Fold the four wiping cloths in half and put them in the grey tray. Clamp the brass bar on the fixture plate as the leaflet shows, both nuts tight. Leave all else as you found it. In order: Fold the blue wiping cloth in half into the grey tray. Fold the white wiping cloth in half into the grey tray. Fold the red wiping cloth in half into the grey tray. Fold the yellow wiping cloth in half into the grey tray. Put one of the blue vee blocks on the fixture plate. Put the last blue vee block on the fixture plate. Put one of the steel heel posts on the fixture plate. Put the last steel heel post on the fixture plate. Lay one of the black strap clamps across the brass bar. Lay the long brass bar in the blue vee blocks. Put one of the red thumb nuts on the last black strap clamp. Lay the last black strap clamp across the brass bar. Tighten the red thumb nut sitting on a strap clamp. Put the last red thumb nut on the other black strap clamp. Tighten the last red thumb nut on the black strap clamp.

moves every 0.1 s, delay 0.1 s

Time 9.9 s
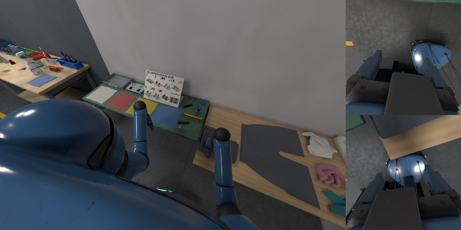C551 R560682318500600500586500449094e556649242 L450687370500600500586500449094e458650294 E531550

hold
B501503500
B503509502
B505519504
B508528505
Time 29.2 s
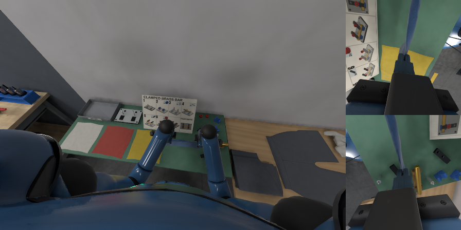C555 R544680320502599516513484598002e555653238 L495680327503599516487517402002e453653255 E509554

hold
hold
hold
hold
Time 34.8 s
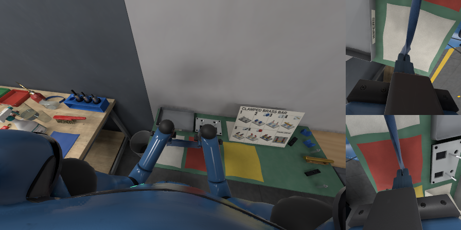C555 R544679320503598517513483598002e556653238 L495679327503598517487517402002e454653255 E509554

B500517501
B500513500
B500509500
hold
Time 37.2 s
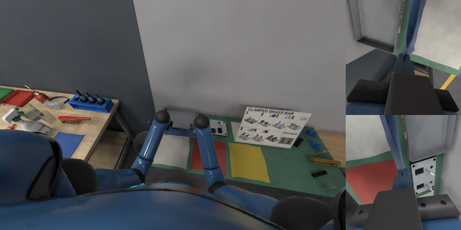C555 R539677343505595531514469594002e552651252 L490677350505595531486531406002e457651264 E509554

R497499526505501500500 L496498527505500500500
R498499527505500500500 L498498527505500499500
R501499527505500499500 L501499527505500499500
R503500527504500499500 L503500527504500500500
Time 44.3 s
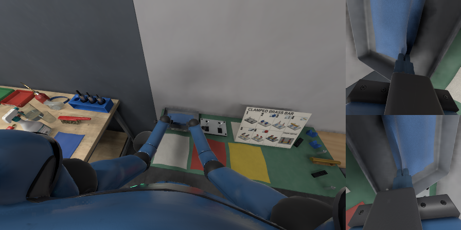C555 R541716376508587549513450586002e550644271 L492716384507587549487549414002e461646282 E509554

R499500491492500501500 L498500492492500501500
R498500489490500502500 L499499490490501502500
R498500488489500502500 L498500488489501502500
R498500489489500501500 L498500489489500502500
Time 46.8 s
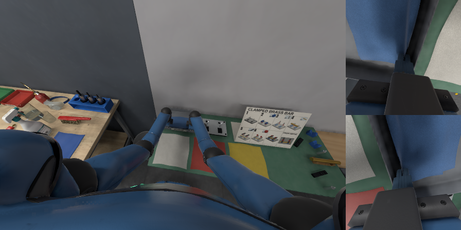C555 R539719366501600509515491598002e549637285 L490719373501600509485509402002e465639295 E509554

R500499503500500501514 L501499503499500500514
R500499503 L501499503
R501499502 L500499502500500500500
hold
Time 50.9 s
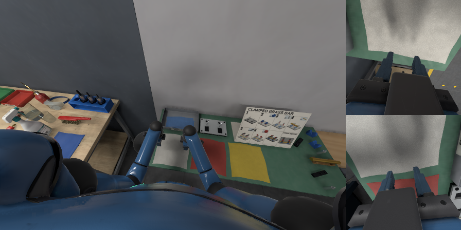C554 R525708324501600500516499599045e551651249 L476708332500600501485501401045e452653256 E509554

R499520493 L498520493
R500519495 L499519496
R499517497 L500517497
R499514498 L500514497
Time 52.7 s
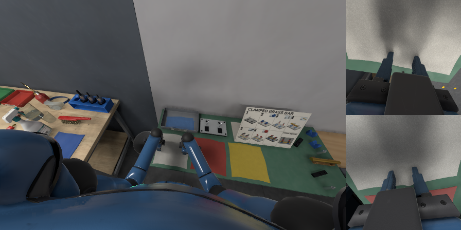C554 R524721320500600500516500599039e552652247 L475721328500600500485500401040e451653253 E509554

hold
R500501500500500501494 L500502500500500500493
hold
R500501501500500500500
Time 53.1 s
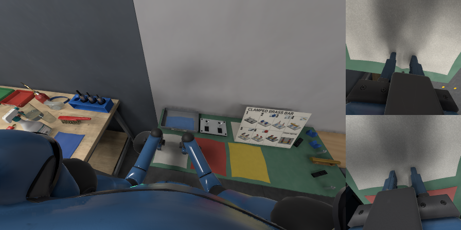C554 R524721320500600500516500599033e552652246 L475721328500600500485500401033e451653253 E509554

hold
R500501500500500500494 L500502500500501500494
hold
hold
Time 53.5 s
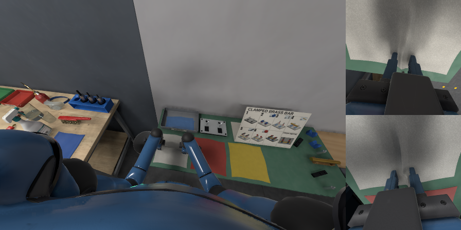C554 R524721320500600500516500599028e552652246 L475721328500600500484500401027e451653253 E509554

hold
R500501500500500500494 L500502500500500499494
hold
hold
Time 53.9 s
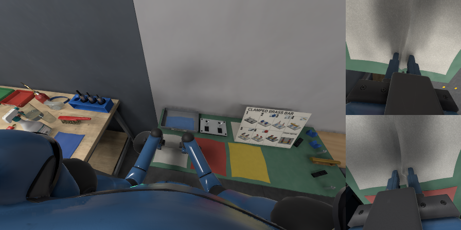C554 R524721320500600500516500599022e552652246 L475721328500600500484500401022e451653253 E509554

hold
R500501501500500500494 L500502501500500500494
hold
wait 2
R500501500500500500494 L500502500500500500494
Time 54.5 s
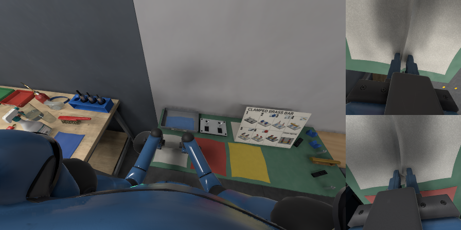C554 R524721321500600500516500599016e552652247 L475721328500600500484500401016e451653253 E509554

hold
hold
hold
R500501500500500500497 L499502500500500500496
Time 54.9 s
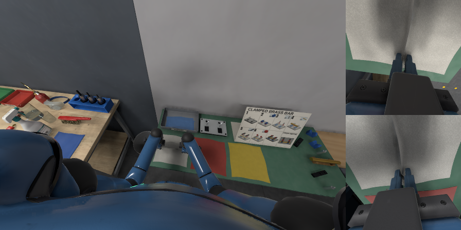C554 R524721320500600500516500599011e552652246 L476721328500600500484500401011e451653253 E509554

R500501500500500500497
L500502500499500500504
hold
R501501500500500500495 L499502500500500500495
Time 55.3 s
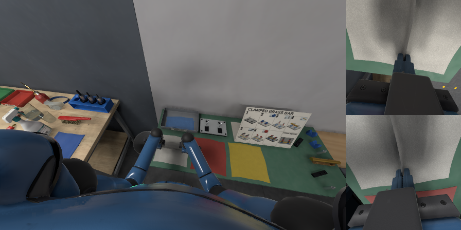C554 R524721320500600500516500599006e552652246 L475721328500600500484500401004e451653253 E509554

hold
hold
hold
hold
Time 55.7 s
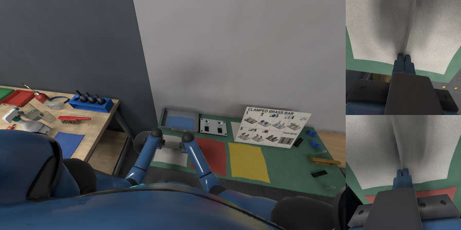C554 R524721320500600500516500599002e552652246 L475721328500600500484500401002e451653253 E509554

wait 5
R501499500 L500500499
R501496500 L500497499
R500491500 L499491500
R500487500 L499486500
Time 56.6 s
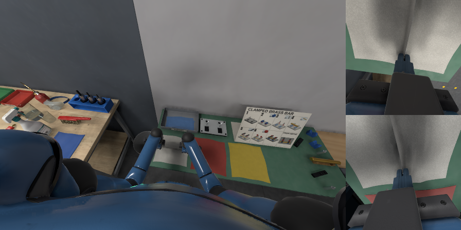C555 R524720320500600500516500599002e552652246 L476720328500600500484500401002e451653252 E509554

R500483500 L500483500
R501481499 L500481500
R500480499 L500480500
R500481500 L500480500
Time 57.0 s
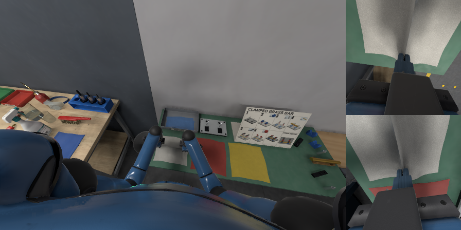C555 R524712320500600501516499599002e552652245 L475712328500600500484500401002e450653252 E509554

R500481500 L500480500
R500480500 L500480500
R500480500 L500480500
R501480500 L500480500
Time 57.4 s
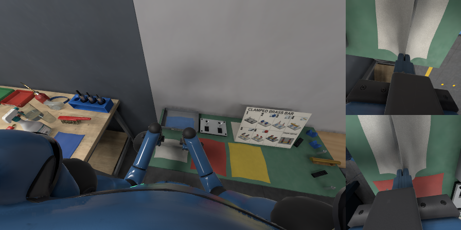C555 R524704320500600500516500599002e552652245 L476704328500600500484500401002e451653252 E509554

R501480501 L500480501
R501480502501500500500 L500480502501500500500
R502479503503500499500 L501480503503500499500
R503478505505500499500 L503479504505500499500
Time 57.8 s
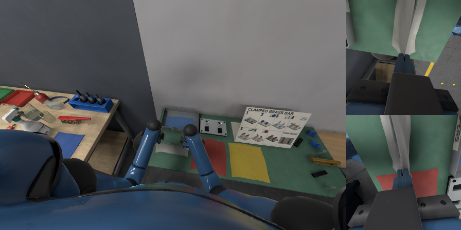C555 R524695321500600502516498599002e552652246 L476695328500600502484502401002e451653253 E509554

R504478506506500499500 L504478506506499499500
R505478508507500498500 L504477508508499499500
R505478510508500498500 L505478510508500499500
R506479511508500498500 L505480511508500499500
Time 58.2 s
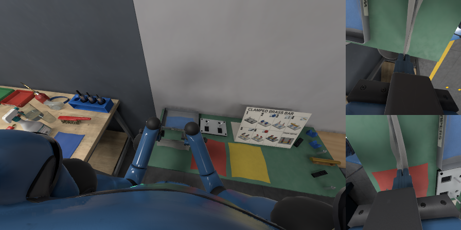C555 R526685324502599512515488598002e552652246 L477685332502599512485512402002e451653253 E509554

R507483514508500499500 L506483514508500499500
R507487518508500499500 L507486518508500499500
R508491522507500499500 L508491523507500499500
R509495525506500498500 L509495525506500499500
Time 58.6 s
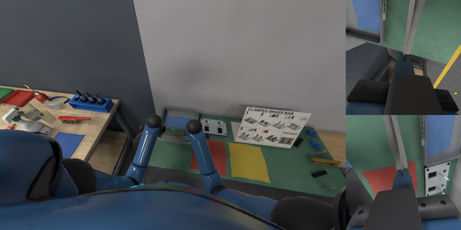C555 R529678331503597523515477596002e551652247 L480678339504597523485523404002e452653256 E509554

R510497527506500498500 L509496527506500499500
R510497528506500499500 L509497527506500499500
R510497527506500499500 L509498527506500499500
R509497527506500499500 L509497527506500499500
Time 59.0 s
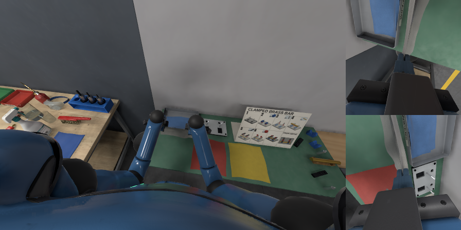C555 R533677343505595531514468594002e551651252 L484677350505595531485532406002e455652262 E509554

R509498527506500499500 L508497527506500499500
R509498527506500499500 L508498527506500500500
R508498527505500499500 L507499528505500500500
R507499528505500499500 L506499528505500499500
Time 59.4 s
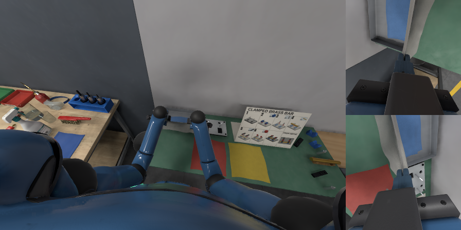C555 R537676355506592539514461591002e550649258 L488676362506592539486539409002e457650269 E509554

R505500528504500499500 L505500528504500499500
R505501527504500499500 L504501527504500500500
R505501527504500500500 L504501527504500500500
R504501527503500500500 L504501527504500499500
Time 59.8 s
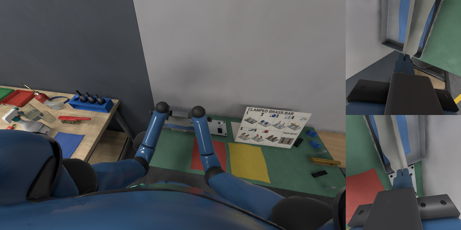C555 R539676367507590544513455589002e550647265 L491676375507590544486544412002e460648276 E509554

R504500527503501499500 L504501527503500499500
R504501527504501499500 L504501527503500499500
R504502525 L503502525503499500500
R504503522502500500500 L503503522
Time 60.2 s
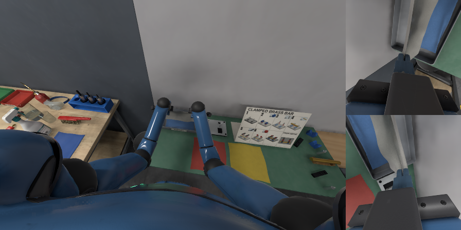C555 R541677379508587548513451586002e549643273 L492677387508588548487548414002e462645284 E509554

R503505518 L503505519502500500500
R502506516 L502506516
R502506515 L502507514
R503506514 L502506514
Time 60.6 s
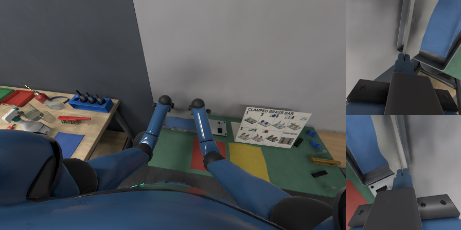C555 R542679388508587549513451586002e549640280 L494679395508587549487550414002e464642291 E509554

R503507514501500500500 L502507514
R502508514 L502507514
R502507514 L502507514
R502507513 L502507514
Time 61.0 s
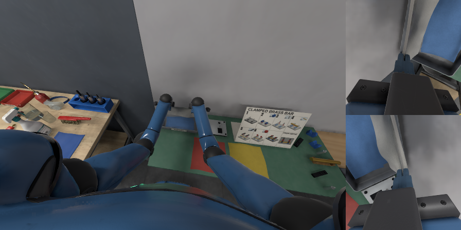C555 R543683394507587549513450586002e549636285 L495683401508587549487550414002e465639296 E509554

R502506512 L501506512
R502505510 L501505510
R501503507 L501503507
R501501504 L500502504
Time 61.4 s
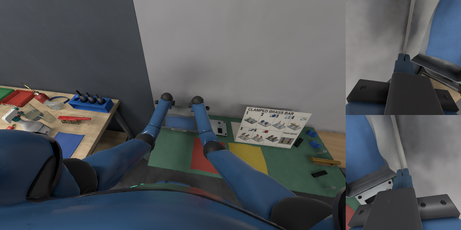C555 R544686399507587549513450586002e549633290 L495685406508587549487550414002e466635301 E509554

R501500502 L500500502
hold
hold
hold
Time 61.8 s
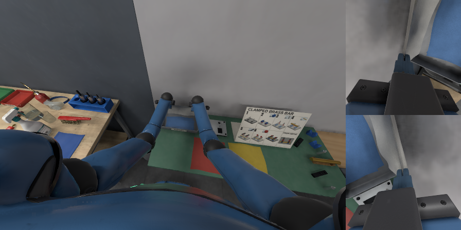C555 R544686400507587549513450586002e549631292 L496686407508587549487550414002e467634302 E509554

hold
hold
hold
hold
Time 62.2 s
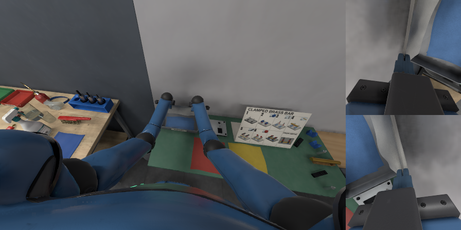C555 R544686400507587549513450586002e549632292 L496686407508587549487550414002e467634302 E509554

hold
hold
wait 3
R500501501 L500501501
R500502503 L500502503
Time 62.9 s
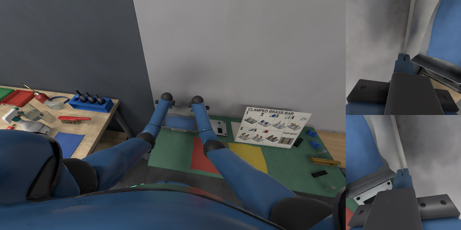C555 R544686400507587549513450586002e549632292 L496686407508587549487550414002e467634302 E509554

R501503505 L500504505
R501505506 L501506506
R501507505 L501507505
R501508502 L500507502
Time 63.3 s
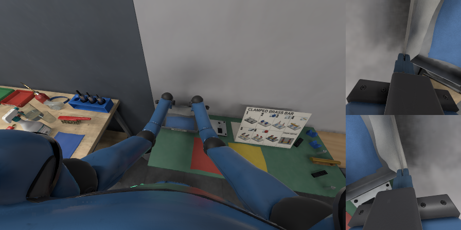C555 R544688402507587549513450586002e549630294 L496688410508587549487550414002e467632304 E509554

R500507497 L499507497
R499507492 L498507492
R498507487 L498507487
R498507485 L498506485
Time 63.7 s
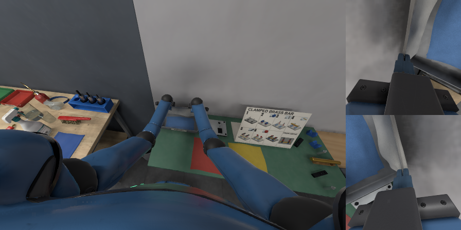C555 R544692400507587549514450586002e549630293 L495692408508587549487550414002e467633303 E509554

R498506485 L497507485
R498507485 L497508485
R498508485 L498508485
R498508486 L498508486
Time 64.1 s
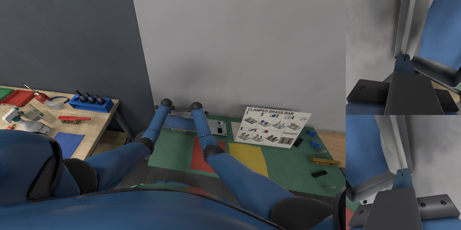C555 R543695394507587550513450585002e549635287 L495695401508587549487550414002e465638297 E509554

R498508486 L497508486
R498509486 L497509486500500500500
R498510487499500500500 L498510487499500500500
R498511487 L498510488
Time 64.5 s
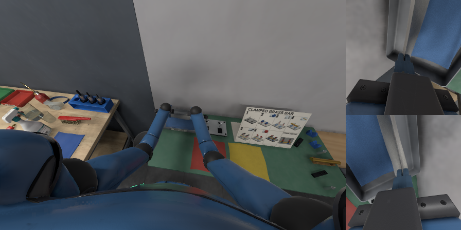C555 R542699388507587549513450586002e549639281 L493699395508587549487550414002e464641291 E509554

R498512488499500500500 L498511488499500500500
R499512488499500500500 L498513488498500500500
R499512489498500500500 L499512489
R498512489498500500500 L498512489498500501500
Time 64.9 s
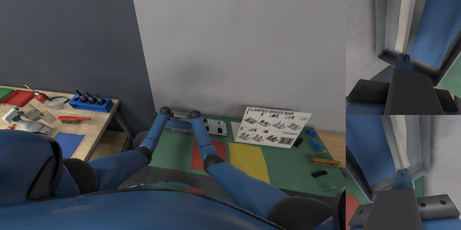C555 R541704383507588548513452587002e549642277 L493704390508588547487548413002e463644287 E509554

R498512490498500500500 L498512490498500501500
R499512491498500500500 L498512491498500501500
R499512492497500500500 L499512492497500500500
R499511492497500501500 L499511492497500500500
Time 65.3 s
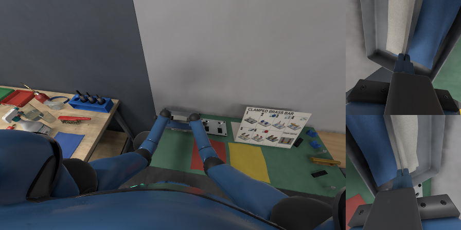C555 R541710379507589544513455588002e549643275 L492710386507589544486545412002e462645285 E509554

R499510492497500501500 L498510493497500501500
R499510491496500500500 L498510492496500501500
R499508491495500500500 L499508491496500501500
R499507492495500501500 L499506491495500501500
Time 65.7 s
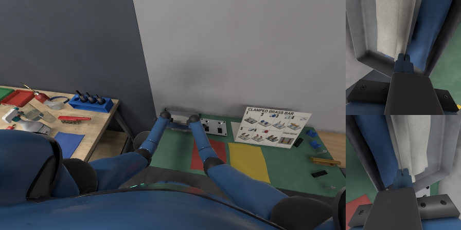C555 R540714375506592539514460591002e549643275 L492714383506592539486540409002e462645285 E509554

R499506492495500501500 L498505492494500501500
R499504493495500501500 L498504494495500501500
R499502495496500501500 L499503495496500501500
R500501497497500500500 L500501496
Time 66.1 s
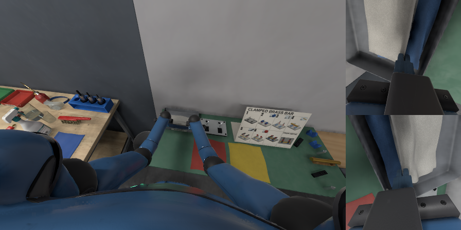C555 R539717372505594533514467593002e549642276 L491716379505594532485533407002e462644286 E509554

L500500498499500500500
R500499499
hold
hold
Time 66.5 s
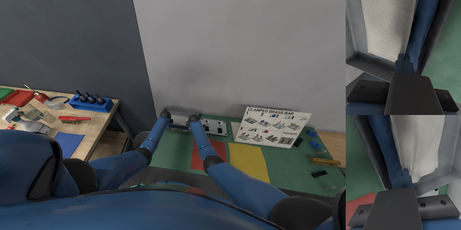C555 R539717371505595531514469594002e549642276 L491717379505595531485531406002e463644287 E509554

R500500500500500500510 L500500499500500500510
R500500500500500500505 L500500500499500500505
R500499500500500500510 L500499500499500500510
R500499501
R500499501499500500513 L500499500500500500516
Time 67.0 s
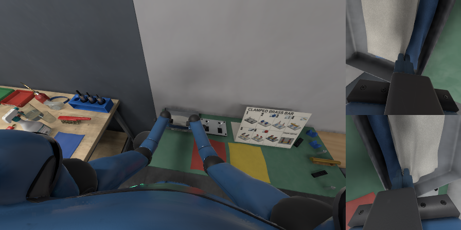C555 R539717371505595531514469594004e549642276 L491717379505595530485531406004e463644287 E509554

L500499501
R500498500 L500498501
L500498500
R500498499 L500498499
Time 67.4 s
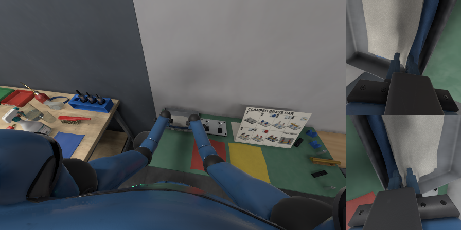C555 R539716372505595530514469594017e549642277 L491716379505595530485531406018e463644287 E509554

R500495497 L500495497
R500492496 L499492496
R499489496 L499490496
R499488495499500500500 L499488495499500500500
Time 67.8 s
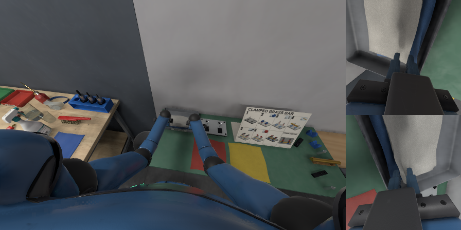C555 R539714370505595530514469594017e549642275 L491714378505595530485531406018e462644286 E509554

R499488494 L500487495
R500487494499500500503 L500487494499500501503
R501484493498500501500 L501484492498500501500
R503481491497500501506 L503481491496500500505
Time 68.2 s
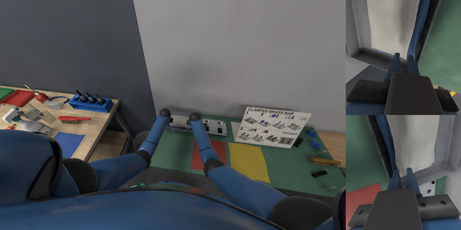C555 R539708368504596529514471595017e550644273 L491708375504596529485529405018e462645283 E509554

R505479489496500501500 L504479490495500500500
R505478489495500500508 L505478489495500501503
R505478489495500500500 L505478488495500501500
R505478489495500501500 L505478489496500501500
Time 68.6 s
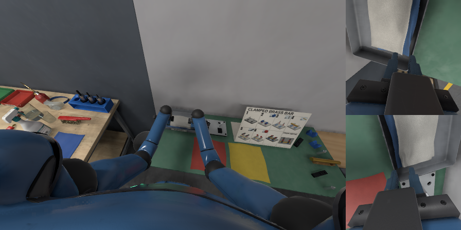C555 R541699363504597523514477596026e551645271 L493699371504597522485522404026e462646283 E509554

R504482491495500501500 L504482491496500501500
R503487494 L503487494
R502494497 L502494497498500500500
R501498499499500500500 L500498499499500500503
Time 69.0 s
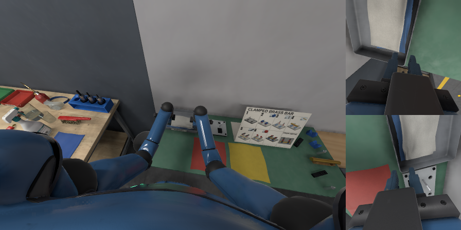C555 R543692360502598518515482597026e551645271 L494692367503598518485518403026e463645283 E509554

hold
hold
hold
L500500499
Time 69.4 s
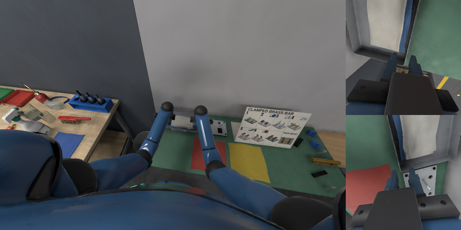C555 R543691360502598517515483597026e552645271 L494691367503598517485517403029e463645284 E509554

hold
hold
hold
R503501495500500500503 L504500496499500500500
R508501490499500500505 L509501490499500500503
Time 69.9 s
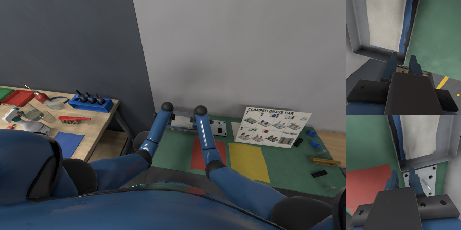C555 R543691360502598517515483597026e552645271 L494692367503598517485517403029e463645283 E509554

R515501482498500500500 L516501482498500501500
R521501475497500500503 L521501475497500501505
R525502471497501501500 L524501471497500500500
R526502470497500501503 L525502470497500500503
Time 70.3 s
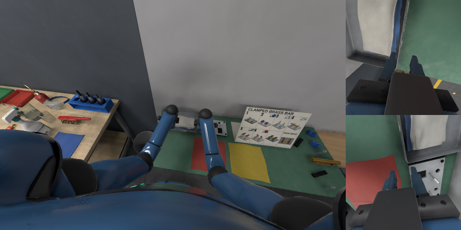C555 R550692351502599514515486598034e554647265 L502692358502599514485514402034e465646280 E509554

R525502470497500500500 L525503470497500501500
R525503471496500500503 L525502471497500500503
R525503471496500500500 L525502470496500500500
R525503470496500500500 L526503471496500500500
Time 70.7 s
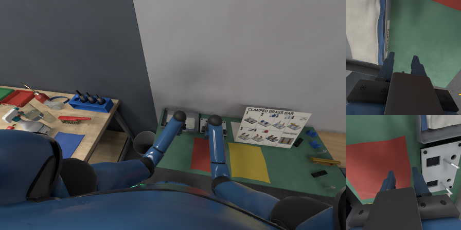C555 R562693338501600509515491598040e557650256 L513693345501600509485510402040e467647275 E509554

R526505472497500500500 L527505473497500500500
R527508474497501500503 L527508474497501501503
R528511476 L527511477497501500500
R528513478498501500500 L528513480497501500500
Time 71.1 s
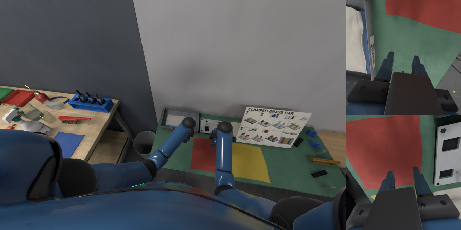C555 R573696326501600505516495599043e558652247 L525696334500600505484505401043e470647273 E509554

R528515479498501500500 L529515481
R529516479498501500500 L529515481498501500500
R528516480498501500500 L527515482
R525516481498501500503 L524516483498501500503
